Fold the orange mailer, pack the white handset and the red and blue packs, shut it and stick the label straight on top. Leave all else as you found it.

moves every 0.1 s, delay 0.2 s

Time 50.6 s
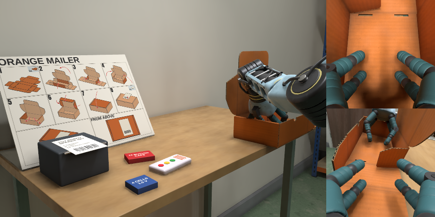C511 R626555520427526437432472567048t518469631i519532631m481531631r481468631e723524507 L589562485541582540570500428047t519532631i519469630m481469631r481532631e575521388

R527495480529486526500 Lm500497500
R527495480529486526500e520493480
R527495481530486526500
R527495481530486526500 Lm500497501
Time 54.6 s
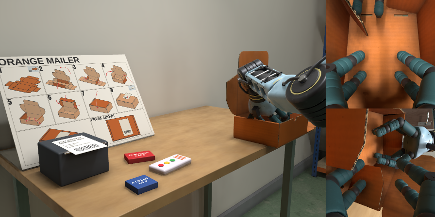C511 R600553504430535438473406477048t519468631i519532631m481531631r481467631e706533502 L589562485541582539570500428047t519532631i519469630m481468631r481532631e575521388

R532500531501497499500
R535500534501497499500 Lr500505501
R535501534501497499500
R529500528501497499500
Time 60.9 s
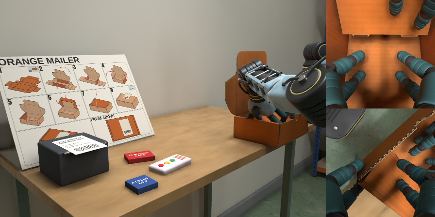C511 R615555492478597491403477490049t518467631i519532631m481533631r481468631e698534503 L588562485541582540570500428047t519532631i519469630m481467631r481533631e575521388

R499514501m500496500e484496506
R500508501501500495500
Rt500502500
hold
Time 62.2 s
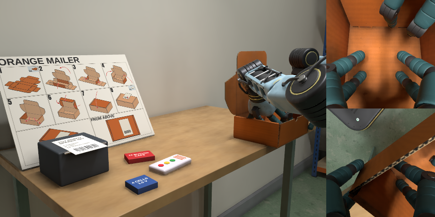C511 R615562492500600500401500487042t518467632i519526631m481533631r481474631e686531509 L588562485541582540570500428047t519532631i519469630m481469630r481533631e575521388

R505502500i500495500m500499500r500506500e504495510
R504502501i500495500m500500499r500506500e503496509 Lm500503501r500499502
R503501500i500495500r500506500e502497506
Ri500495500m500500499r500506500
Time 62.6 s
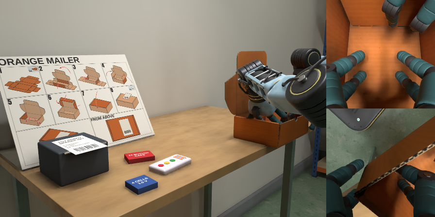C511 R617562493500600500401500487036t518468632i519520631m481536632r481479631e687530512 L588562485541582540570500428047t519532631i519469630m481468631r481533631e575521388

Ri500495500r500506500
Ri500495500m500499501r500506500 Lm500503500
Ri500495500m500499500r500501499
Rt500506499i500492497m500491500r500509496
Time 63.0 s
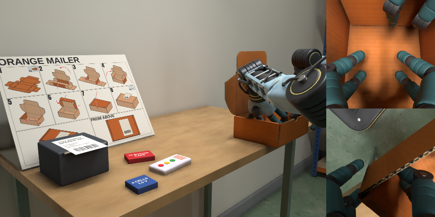C511 R618562493500600500401500487030t518468632i519514631m481539631r481486632e688529514 L588562485541582540570500428047t519532631i519469630m481468631r481532632e575521388

Rt500519495i500476487m500471495r500526486
Rt500529489i500464474m500456485r500539473
Rt500526488i500464470m500453480r500542467
Rt500518491i500467472r500542466 Lm500502500r500499501
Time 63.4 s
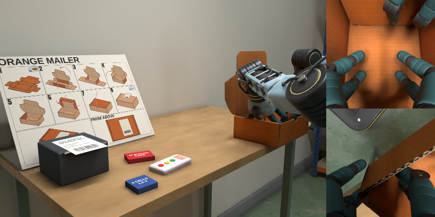C511 R618562493500600500401500487023t519471631i519510631m481538631r481488631e688529514 L588562485541582540570500428047t519532631i519469630m481468631r481532632e575521388

Rt500517493i500468474m500463484 Lr500499500
Rt499516493i500468473m500483493r500539468
Lr500498500
hold
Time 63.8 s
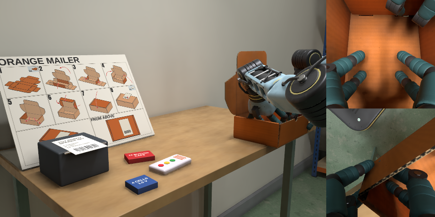C511 R618563493500600500401500488004t519484627i519503628m481515627r481492630e688529514 L588562485541582539570499428047t519532631i519469630m481468631r481532632e575521388

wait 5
Ri500467472
hold
Lr500497500
hold
hold
R499502498 Lm500501500
R499504498 Lr500497501
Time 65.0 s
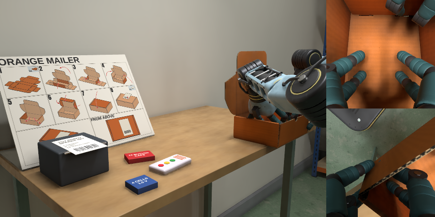C511 R618563493500600500401500489004t519484627i519503628m481516628r481492630e688529513 L588562485541582540570500429047t519532631i519469630m481468631r481533631e575521388

hold
R499504499 Lr500497501
hold
Ri500467471m501483493r500539467
hold
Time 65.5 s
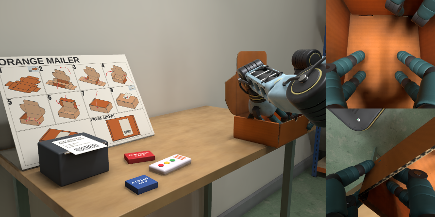C511 R618563493500600500401500489003t519484627i519503628m481516628r481492630e688529513 L589562485541582540570500428047t519532631i519469630m481467631r481532631e575521388

Rt499512495i500473480m501487495r500532477
Rt500504499i500490495m500496499r500512495 Lm500503500
R499503498t500499500i500501500m500501500r500499500e500497506 Lr500498501
Rt500497500i500503500m500503500r500497500e499495509 Lm500503501
R499502499t500496500i500504500m500505500r500496499
Rt499484502i500526502m500516502r500478500e499495509 Lm500503501
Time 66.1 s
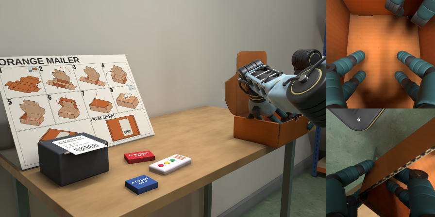C511 R618563493500600500401500489006t519483627i519505628m481517628r481490630e688529514 L589562485541582540570500428047t519532631i519469630m481467631r481532631e575521388

R500500499t499481503i500531502r500475499
Rt499487503i500524502m500508502r500481500 Lr500497501
R500496500t500500501i500509501m500503501r500494500e499495506
R500481500t500504501i500500501m500500501r500501501e492488516
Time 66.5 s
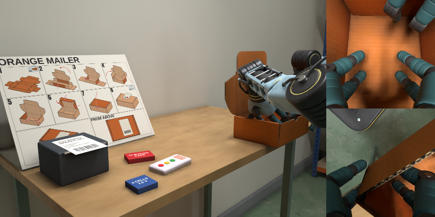C511 R618563493500600500401500488030t519472629i519518629m481526629r481478631e687527517 L588562485541582540570500428047t519532631i519469630m481468631r481532631e575521388

R500464500499500501500m500500501e487479526
R501452501495501506500e495473533
R500450503489503510500e507470534
R497461506486512510500e513471530 Lm500502500
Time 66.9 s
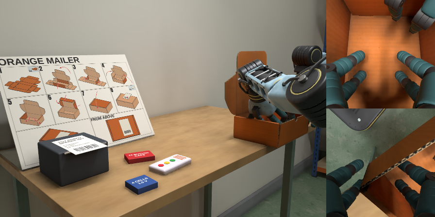C511 R618558493499600500401499487049t519467631i519532631m481532631r481467631e685524521 L588562485541582540570500428047t519532631i519469630m481468631r481532631e575521388

R491474509485522507500e512481519
R487486511486531503500
R484493512486536500500
R483496513487538498500 Lr500497500
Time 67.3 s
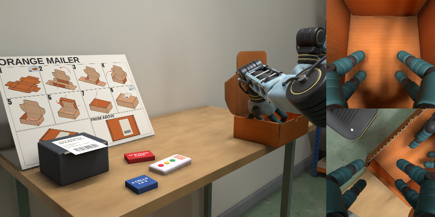C511 R616544494488599488401488500048t518468631i519532631m481531631r481468631e688514531 L588562485541582540570500428047t519532631i519469630m481468631r481532631e575521388

R483497513487538498500
R483498513488537498500
R484499512490534498500
R489506508493525499500
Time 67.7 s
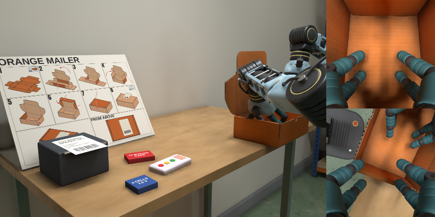C511 R611542498482596479410492544048t518468631i519532631m481531631r481468631e689516530 L588562485541582540570500428047t519532631i519469630m481468631r481532631e575521388

R494512505496514500500
R498515501 Lm500502499
R499513500500502500500
R500511500 Lm500502500
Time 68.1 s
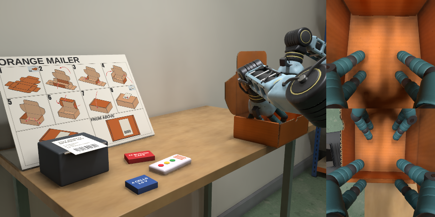C511 R606543502476594476429500570048t518468631i519532631m481531631r481468631e690518528 L588562485541582540570500428047t519532631i519469630m481468631r481532631e575521388

R500511500m500501500
Lm500503500
hold
Lm500504500
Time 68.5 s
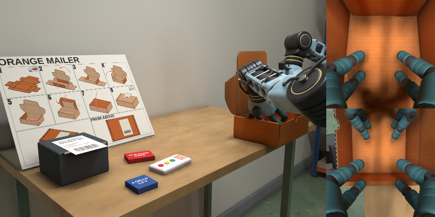C511 R606545502475594477430500572048t518468631i519532631m481532631r481468631e690519527 L589562485541582540570500428047t519532631i519469630m481467631r481531631e575521388

hold
Lm500505500
Rm500500501r500500502
Lr500499501
R500506501
R500492501499500501500
R500475503498500503500m500500502 L501507501m500506500
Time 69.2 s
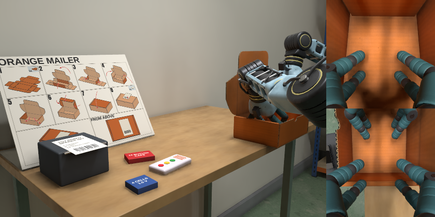C511 R606546501476594477430500572048t518468631i519532631m481532631r481468631e690519527 L589562485541582540570500428047t519532631i519469630m481467631r481531631e575521388

R501460510493500508500m500500501 L506503506r500499501
R502455517487499514500r500500499 L512499511
R503459525481499519500m500500499r500500499 L516495517
R502461530478499522500 L513492521m500501501
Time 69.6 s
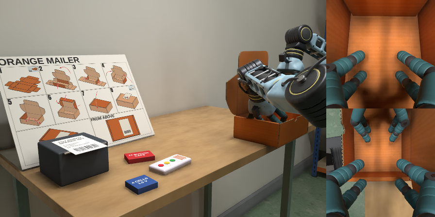C511 R606537503471592473431500572048t518468631i519532631m481532632r481468632e690518529 L589562486541582539570500428047t519532631i519469630m481470631r481532631e575521388

R499461532480500521500 L499493524m500498500
R493461530483500518500 L485496526m500496500r500501499
R485461528488500513500 L474498528
R479460527491500509500 L473500526
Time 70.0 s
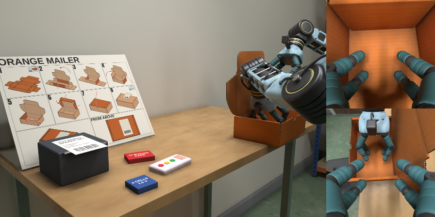C511 R606525512454576455430500571048t518468631i519532631m481532631r481468631e700516530 L592560492541582539570500428047t519532631i519469630m481472631r481531632e576521395

R474459526 L483502516r500501500
R472458526497500503500 L495506504m500499500
R471458524499500502500 L502509496
R472460522499501502500 L503511495
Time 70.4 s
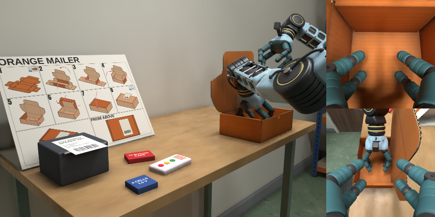C511 R600511522445564446430500571048t518468631i519532631m481532631r481468631e693514532 L584560501542582539569499428047t519532631i519469630m481469631r481531631e575518404

R480471515
hold
hold
R499500500
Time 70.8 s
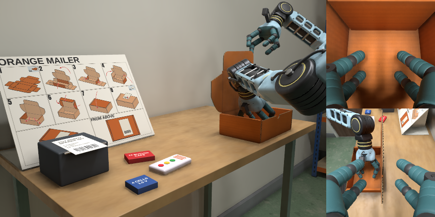C511 R590498530444562445430500571048t518468631i519532631m481532631r481468631e680506537 L585562501541582540570500428047t519532631i519469630m481468631r481531631e576519404

hold
R499501498t500506500i500494500m500494500r500506500 Lr500502501
R496504495t500512500i500488500m500488500r500512500
R492508490t500512500i500488500m500488500r500512500
R489511487500499500500t500504499i500494499m500494499r500506499
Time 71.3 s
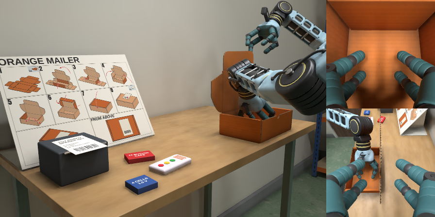C511 R589497530443562445430500572042t518471631i519529631m481530631r481471631e679505537 L585562501541582540570500428047t519532631i519469630m481468631r481531631e576519404

R488512486t500514495i500479493m500479493r500521493
R488513485t500505498i500494498m500494498r500506498
R488512486t500512496i500483493m500483493r500517493 Lm500501501
R488512485t500495503i500507503m500507503r500493503 Lr500503502
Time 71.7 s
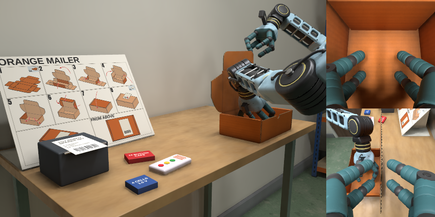C511 R586501526444562445430500571012t519485629i519513629m481513629r481487629e678507535 L585562501541582540570500428047t519532631i519469630m481468631r481531631e576519404

R488512485
R488513485i500512505m500512505r500489505
R488512486i500506502m500505502r500495502 Lm500501500
R492508490
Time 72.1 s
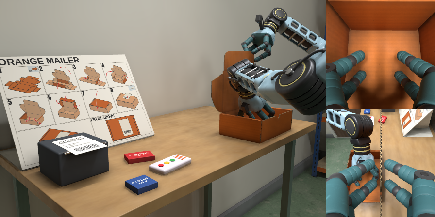C511 R582505522444562445430500571016t518483631i519515630m481515630r481485630e676509533 L584562501541582540570500428047t519532631i519469630m481468631r481531631e576519404

R496504495
hold
hold
Lr500504501
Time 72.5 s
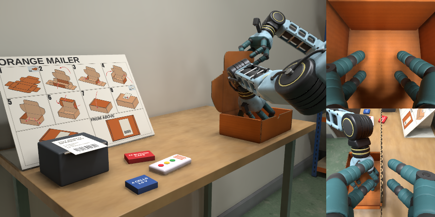C511 R579507519444562445430500571021t518482631i519519631m481518631r481482631e675510532 L584562501541582540570500428047t519532631i519469630m481468631r481531631e576518404

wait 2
Rt500506500i500495500m500495500r500505500
hold
Rt500506500i500495500m500495500r500505500
Rt500506500i500495500m500495500r500505500 Lr500504500
Rt500506500i500495500m500495500r500505500
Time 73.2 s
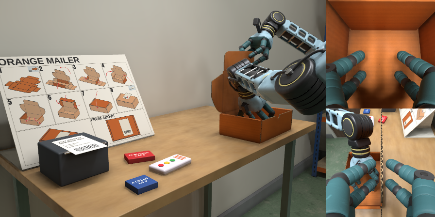C511 R579508519444562445430500571014t518486631i519516631m481515631r481485631e675511532 L584562501541582540570500428047t519532631i519469630m481468631r481531631e576518404

Rt500506500i500495500m500495500r500505500
Rt500505500i500495500m500495500r500505500 Lm500501500r500504501
Rt500501500i500497500m500495500r500505500
Rt500507497i500490496m500490496r500509496
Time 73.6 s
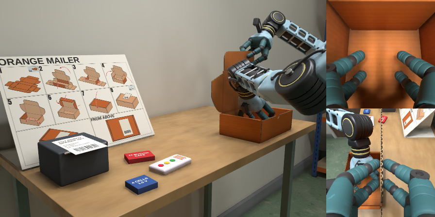C511 R579508519444562445430500571001t518493632i519510631m481510631r481491631e675511532 L584562501541582540570500428047t519532631i519469630m481468631r481532631e576519404

Rt500518489i500474484m500474484r500524485
Rt500527481i500462470m500462470r500536471
Rt500529479i500460466m500461466r500538467
R501500499503500503500t500528480i500461467m500461467r500537468 Lm500500499
R503500497508500508500 Lm500500499
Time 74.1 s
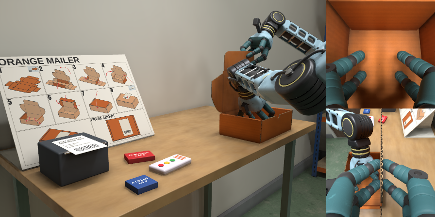C511 R579508519444562445430500571000t518495631i519508631m481507631r481495630e675511532 L584562501541582540570500428047t519532631i519469630m481468631r481532631e576519404

R505500495513500513500t500527481r500537469 Lm500501500
R506501494516500516500 L501506498m500500501
R504502497517500517500 Lr500505502
R499503502517499517500
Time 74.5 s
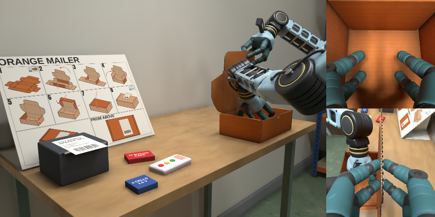C511 R580508518439561449430490571000t519496630i519508631m481507631r481495630e678512532 L584562501541582540570500428047t519532631i519469630m481468630r481531631e576519404

R493505507517499517500
R488507512517499517500
R487509513517500517500 Lr500506501
R488511513517500517500
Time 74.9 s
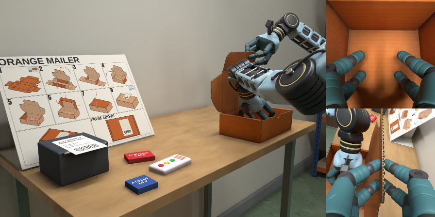C511 R580508518428557461435463566000t519496630i519508631m481506630r481494630e684515530 L585562501541582540570500428047t519532631i519469630m481468631r481531631e576519404

R489513511517500517500 Lr500507501
R490515510517500517500
R491516509517500517500
R492517508517500517500
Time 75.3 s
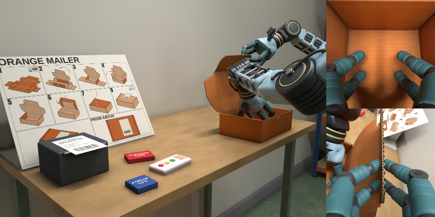C511 R575511523417548471445439556000t519496630i519508631m481506630r481494630e688518528 L584562501541582540570500428047t519532631i519469630m481468631r481531631e576518404

R494516507517500516500
R496515505517500516500 Lr500507501
R497515503517500516500
R498514502517500516500t500525482i500460466r500537468 Lr500507501
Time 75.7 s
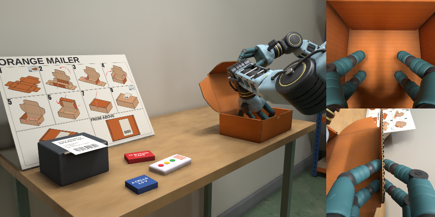C511 R572515526409536480459419542000t519496630i519508631m481506630r481494630e693522524 L584562501541582540570500428047t519532631i519469630m481468631r481531631e576518404

R499514501517500516500
R499514501517499516500e511506491
R500510500511500511500e507503495
R502503498501500501500 Lr500508501
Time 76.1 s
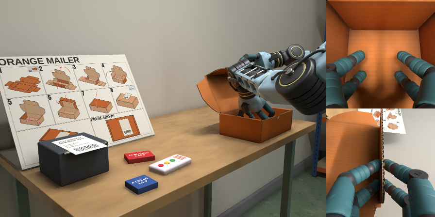C511 R571518527403521486476406524000t519496630i519508631m481506631r481494630e697525520 L584562501541582540570500428047t519532631i519469630m481468631r481531631e576518404

R504496496493500492500
R505492495488499487500
R506490495486500486500
R506490495486500485500
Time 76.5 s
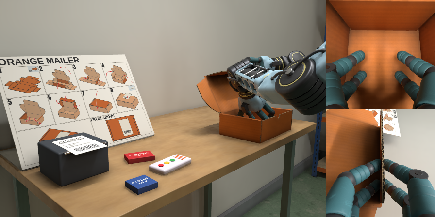C511 R572519526402514487484403517000t519496630i519508631m481507631r481495630e699525519 L584562501541582540570500428047t519532631i519469630m481469631r481532631e576519404

R505492496488500488500
R503495497493500492500 Lm500499500
hold
hold
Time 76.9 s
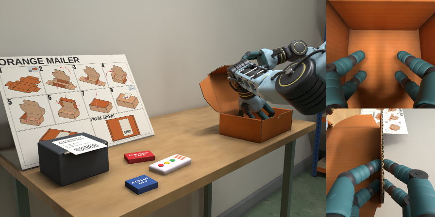C511 R574515524405528484468411533000t519496630i519508631m481507631r481495630e697524521 L584562501541582540570500428047t519532631i519469630m481469631r481532631e576519404

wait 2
Rt500514492i500476486m500478486r500521487
R501501500t500501500i500499500m500499500r500499500
Rt500498500i500502500m500502500r500498500
Rt500496500i500504500m500504500r500496500 Lm500498500
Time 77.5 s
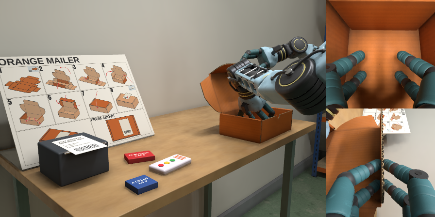C511 R574515524406530483465413535000t519495630i519508631m481507631r481494630e697524521 L584562501541582540570500428047t519532631i519469630m481469631r481532631e576519404

R500501500t500488500i500509499m500510499r500490500
Rt500479501i500520499m500519500r500478500
Ri500520498m500516500r500475500
Rt500490500i500517498m500510500r500478499 Lm500498501
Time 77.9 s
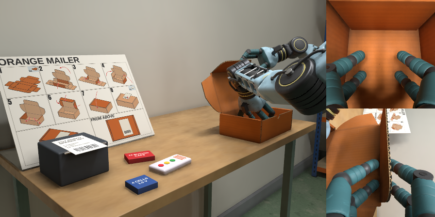C511 R574515524406531483465413535014t519487630i519517631m481514631r481488630e697524521 L584562501541582540570500428047t519532631i519469630m481468631r481532631e576519404

Ri500502500r500485499
Ri500496501
Ri500494501r500497500 Lr500508501
R501500500r500501500
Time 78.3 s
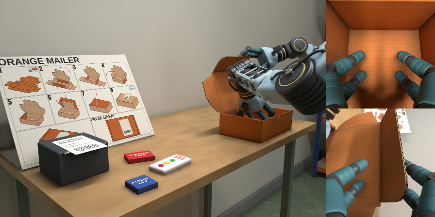C511 R574515524406531483465413535044t519473631i519533630m481527631r481463630e697524522 L584562501541582540570500428047t519532631i519469630m481469631r481532631e576519404

R509497501i500498500r500504501
R522492504r500505501
R535489506500499500500r500507501 L499498494
R542488507502497499500r500507501 L495484488
